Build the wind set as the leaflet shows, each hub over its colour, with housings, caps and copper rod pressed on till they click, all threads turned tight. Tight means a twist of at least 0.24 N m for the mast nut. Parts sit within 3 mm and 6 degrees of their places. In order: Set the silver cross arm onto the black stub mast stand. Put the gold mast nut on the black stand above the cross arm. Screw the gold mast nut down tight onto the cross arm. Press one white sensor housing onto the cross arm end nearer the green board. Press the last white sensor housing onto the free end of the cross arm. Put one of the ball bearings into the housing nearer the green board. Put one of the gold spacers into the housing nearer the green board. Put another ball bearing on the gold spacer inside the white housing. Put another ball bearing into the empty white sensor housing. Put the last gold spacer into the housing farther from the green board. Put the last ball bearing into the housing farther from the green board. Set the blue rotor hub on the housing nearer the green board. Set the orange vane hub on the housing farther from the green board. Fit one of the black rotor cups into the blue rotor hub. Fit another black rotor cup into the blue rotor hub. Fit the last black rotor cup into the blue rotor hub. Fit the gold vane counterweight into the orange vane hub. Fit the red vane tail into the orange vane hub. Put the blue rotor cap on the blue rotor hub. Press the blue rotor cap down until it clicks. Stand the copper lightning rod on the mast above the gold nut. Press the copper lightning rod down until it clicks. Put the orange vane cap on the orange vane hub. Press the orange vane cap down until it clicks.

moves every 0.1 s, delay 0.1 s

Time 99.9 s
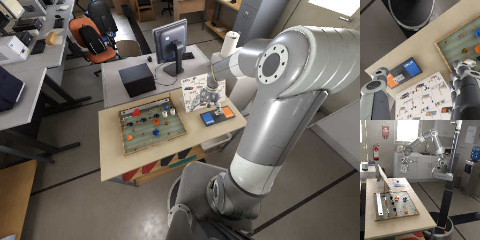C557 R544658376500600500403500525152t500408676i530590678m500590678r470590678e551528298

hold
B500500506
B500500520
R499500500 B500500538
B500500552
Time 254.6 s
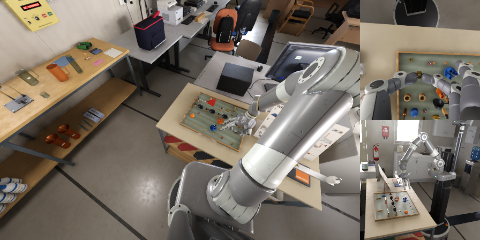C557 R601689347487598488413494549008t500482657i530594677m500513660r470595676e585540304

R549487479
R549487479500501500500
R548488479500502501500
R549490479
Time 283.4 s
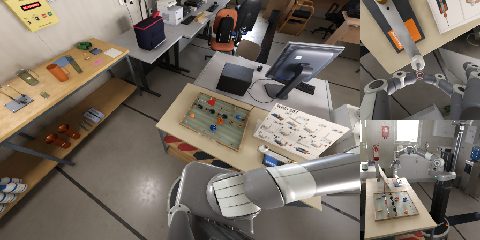C557 R737689272507600504587492549013t500481658i530609668m500517660r470610668e639589272

R497501504499499503500
R497500505499500503500
R496499505498500503500
R497501503499500503500
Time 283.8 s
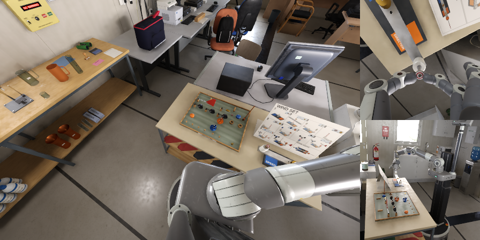C557 R736689274502600502587497550013t500481658i530610668m500517660r470610668e639592272

R499504502
R500504499
R500503499
R500504500
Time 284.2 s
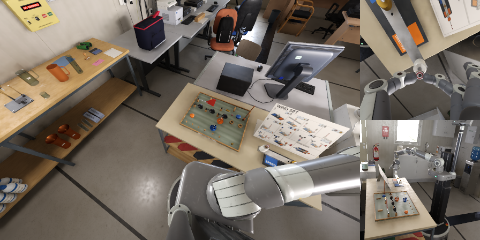C557 R735690274500600502587499550013t500481658i530610668m500517660r470610668e640595272

R500505501
R500506500
R500506500
R500505500
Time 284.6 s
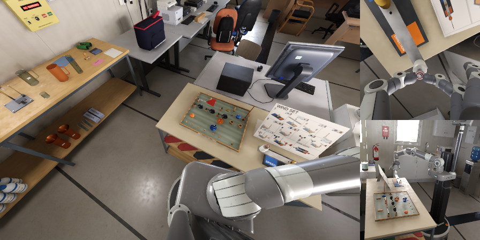C557 R736693274500600502587499550013t500481658i530610668m500517660r470610668e640596272

R500505500
R499505500
R499505500
R500505500
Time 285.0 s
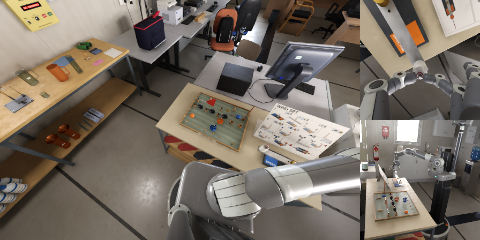C557 R735695275500600502587499550013t500481658i530610668m500517660r470610668e641597272

R500504500
hold
hold
Rm500498499
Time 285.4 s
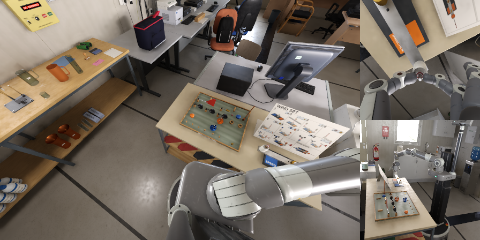C557 R736696275500600502587499550013t500481658i530610668m500517660r470610668e641599272

Rt500501500m500499500
Rt500499500m500501500
Rt500497500m500502500
Rm500503500
Ri500506496r500505496
Ri500510493r500510493
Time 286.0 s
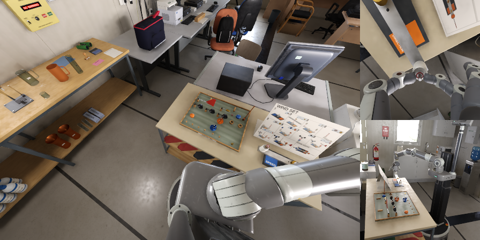C557 R736696275500600502587499550016t500479658i530610668m500518661r470610668e641598272

Ri500511492r500511491
Ri500509493r500509493
Rr500504496
R499499500i500504497r500505496
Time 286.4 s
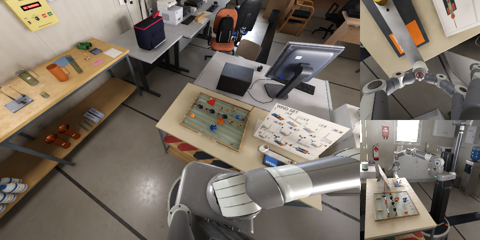C557 R736696275500600502587499550018t500478658i530621660m500520661r470619662e641598272

R499494500r500504496
R499486500r500505496
R492476500500502500500
R482469500500505500500
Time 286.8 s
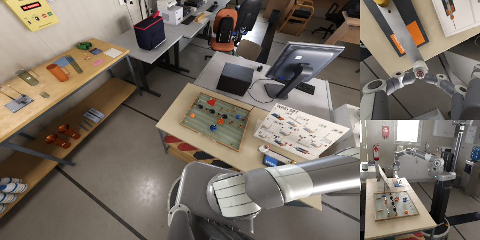C557 R735694274500600502587499550019t500478658i530625657m500520661r470622660e640596272

R471474500499507500500r500501499
R462484500499509500500
R456495501500510501500e475456517
R452503502500512501500
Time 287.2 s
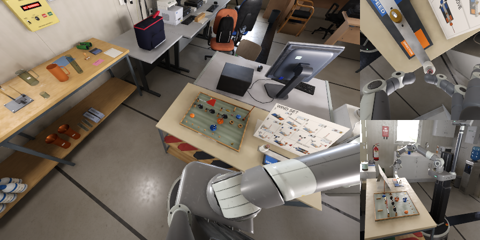C557 R724683274501600501591498540019t500478658i530625657m500520661r470625657e632575277

R449510504499513501500
R447512506499513501500
R447512508500513501500
R448512509500514501500
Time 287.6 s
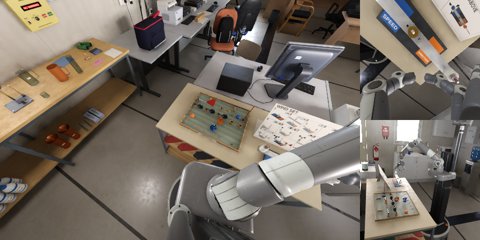C557 R702687276502600501597498522019t500478658i530625657m500520661r470625657e621560284

R449512511499514501500
R450512515499513501500
R450512517500513501500
R451512518500514501500
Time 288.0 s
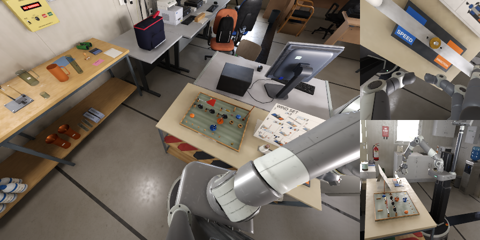C557 R679692281502600501600498501019t500478658i530625657m500520661r470625657e610551290

R452512520500514501500
R453512523500514501500
R454512525499514501500
R455513526499513501500
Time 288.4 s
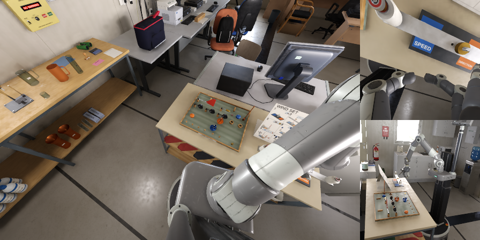C557 R658697290502600501598499479019t500478658i530625657m500520661r470625657e601547297

R457512529500513501500
R458512531500514500500
R459512532500514500500
R460512534500513501500e475505525
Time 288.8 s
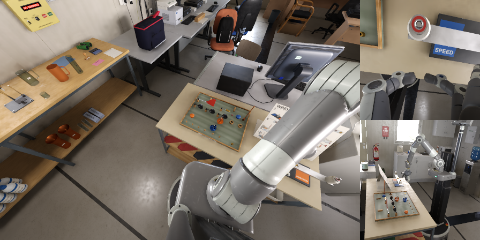C557 R638703303501600499591499459019t500478658i530625657m500520661r470625657e591546307

R462512535500513501500e473507526
R463512536500513500500e471508526
R464512538500513500500e470509526
R466514539500512500500e469513526
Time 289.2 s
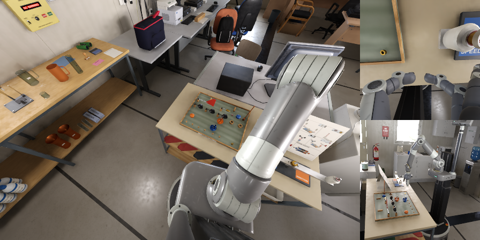C557 R621708318501600499581499441019t500478658i530625657m500520661r470625657e579549318

R469514538501511500500e470515524
R473513534501511500500e471514521
R479510527500509500500e477512515
R487507519500505500500e485508509
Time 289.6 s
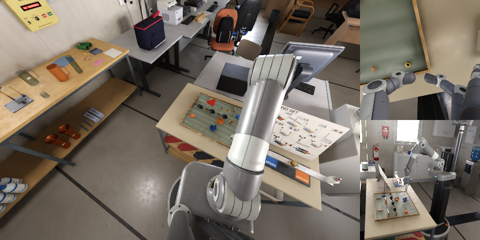C557 R607714334501600499568498427019t500478658i530625657m500520661r470625657e565556329

R493503510501502500500
R498501504
hold
R500500500500500500500
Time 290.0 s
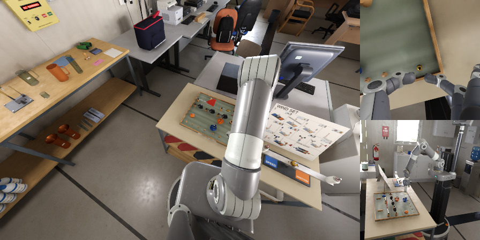C557 R603716340501600499565498424019t500478658i530625657m500520661r470625657e561558332

hold
hold
hold
hold
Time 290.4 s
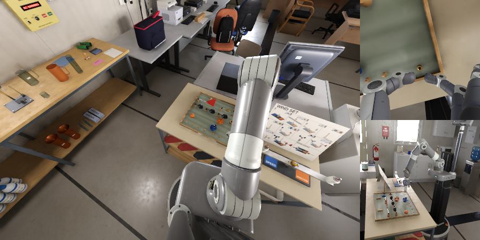C557 R603716339501600499564498424019t500478658i530625657m500520661r470625657e561558332

R501504501
R502508502
R502514502
R502518501
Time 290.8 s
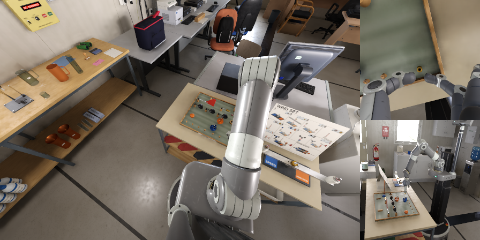C557 R604718340501600499564499424019t500478658i530625657m500520661r470625657e562559333

R501515501
R500510500
hold
R500501500
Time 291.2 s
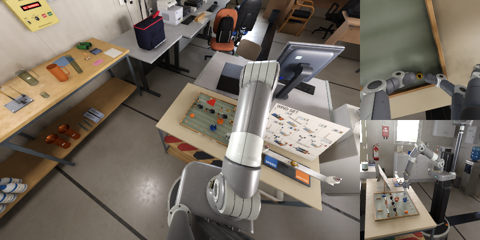C557 R604724340501600499564498424019t500478658i530625657m500520661r470625657e566564335

hold
hold
Rt500504500m500495500
Rt500505500m500494500
Rt500505500
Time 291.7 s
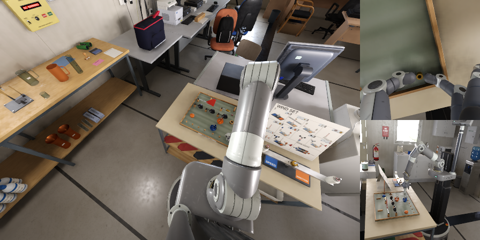C557 R604724340501600499565498424015t500479658i530625657m500518661r470625657e566564335

Rt500504500m500494500
Rt500500499m500498498
Rt500501498i500497502m500495496r500496503
Ri500494505r500493506
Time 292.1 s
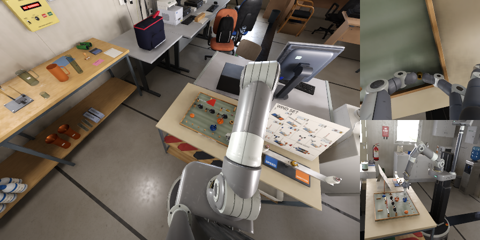C557 R604724340501600499565498424010t500482658i530625657m500515661r470625657e566564335

Rt500503498i500492506m500495498r500493506
Ri500492506r500492506
Ri500492506r500492506
Rt500503499i500492505r500492506
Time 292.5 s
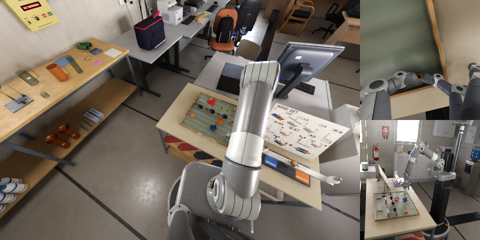C557 R604724340501600499565499424008t500482657i530616664m500513659r470616664e566564335

R500500499i500492505r500492505
R500495499i500492505r500492505
R501488499t500504498i500492505m500495498r500492505
R504476496i500492505r500492505
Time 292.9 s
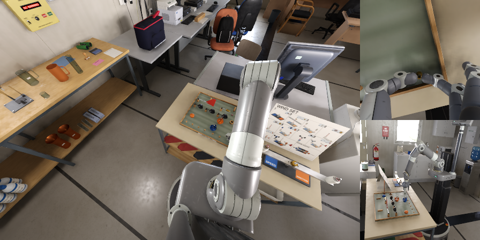C557 R604723340501600499564498424008t500482657i530606670m500513660r470606671e565563334

R510467491i500491504
R521469482
R531476473i500495502r500499500
R537481469499500500500
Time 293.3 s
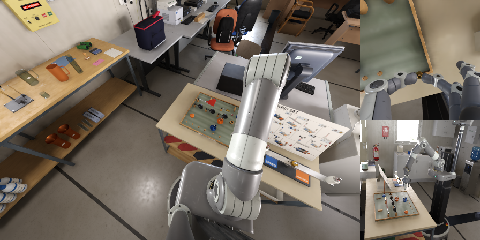C557 R611710334501600499565499424008t500482657i530596675m500513660r470599675e564554329

R539483467r500499500
R539484468r500497501
R540485469
R541485470499501499500r500496501
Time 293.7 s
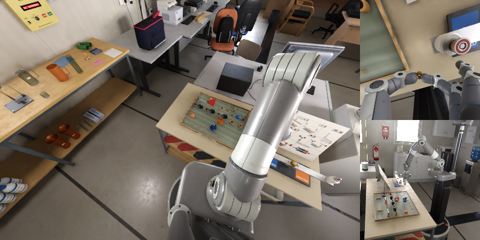C557 R628702320501600499565498424008t500482657i530595676m500513660r470597675e574550322

R541485472
R542485473499500499500
R543485473
R544487473499500500500
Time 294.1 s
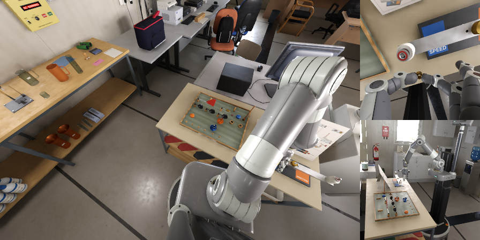C557 R647696308502600498564497423008t500482657i530595676m500513660r470594676e583549316

R545489474
R545491475499500499500
R546491476
R546490477
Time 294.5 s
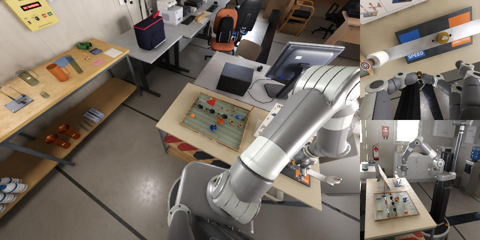C557 R667691296502600496564496423008t500482657i530595676m500513660r470594676e594552312

R547490478499500499500
R548490479
R548491481
R548491482500501499500
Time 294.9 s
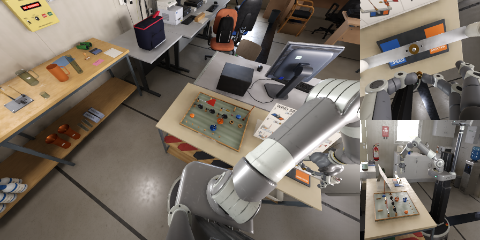C557 R688686287503600495564495423008t500482657i530595676m500513660r470594676e606558307

R548491482
R548490483499500498500
R549491484
R550493486
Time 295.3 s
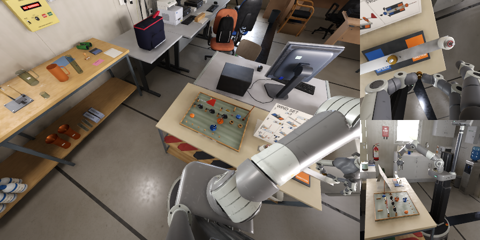C557 R709682279504600494564493423008t500482657i530595676m500513660r470594676e618568300

R549498487
R542509489
R533518492
R521518496500500498500
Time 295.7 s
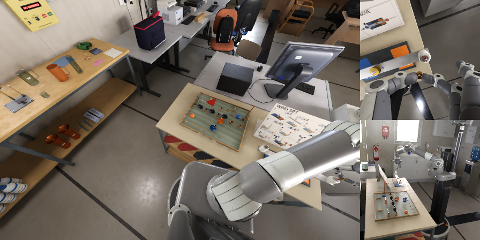C557 R729684274503600494564493423008t500482657i530595676m500513660r470594676e631583290

R511513499
R504506500
R501502500
hold
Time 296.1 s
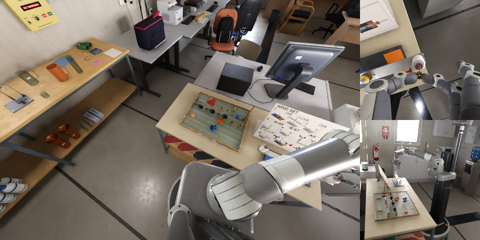C557 R734689273505600494563492423008t500482657i530595676m500513660r470594676e636592286

hold
hold
hold
hold
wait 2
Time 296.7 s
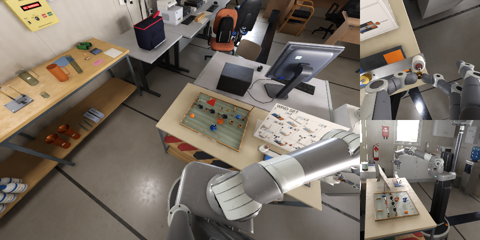C557 R734689273505600494563492423008t500482657i530595676m500513660r470594676e636592286

R501499501
R503499502501500501500
R504499503502500501500
R504500503503500501500
R504500503
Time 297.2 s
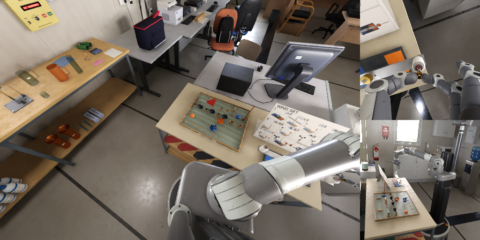C557 R735688274504600495564494423008t500482657i530595676m500513660r470594676e637594284

R503501501501500501500
R501503501
R500504500
R499504500
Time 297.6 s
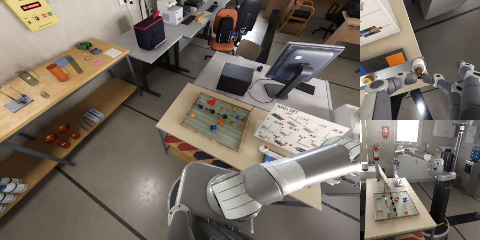C557 R736689275503600497564496423008t500482657i530595676m500513660r470594676e638597282

R500504500
R500505500
R500506500
R500505500
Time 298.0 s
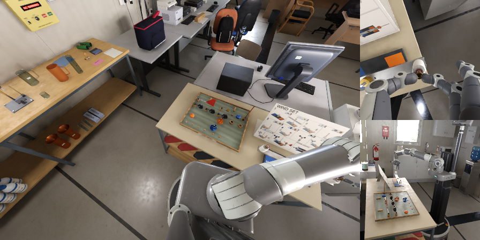C557 R736691275503600497564496423008t500482657i530595676m500513660r470594676e638598282

R500506500
R500507500
hold
hold
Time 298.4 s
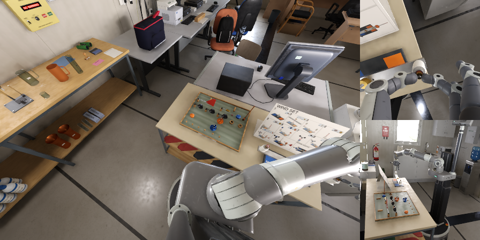C557 R736694275503600497564496423008t500482657i530595676m500513660r470594676e638599282

hold
Rt500503499m500496499
Rt500501500m500499500
Rt500499500m500501500
